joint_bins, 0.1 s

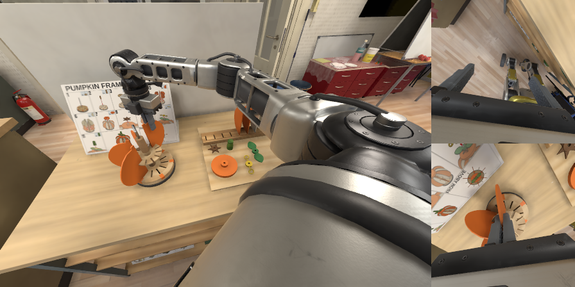R joints 85 33 -81 69 -96 94 100, 554 -213 176, 0 1 -100, -90 -44 0, 3. L joints 107 71 -78 135 -65 106 -112, 280 250 302, 0 0 -100, 0 -100 0, 110. Torso joints 453. Base. Head -48 45. Camera 94 -60 508, 47 -52 -71, -74 -67 0

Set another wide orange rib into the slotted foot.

125 128 127 128 126 124 128 0 128 128 128 128 128 128 128 255 128 128 128 128 128 128
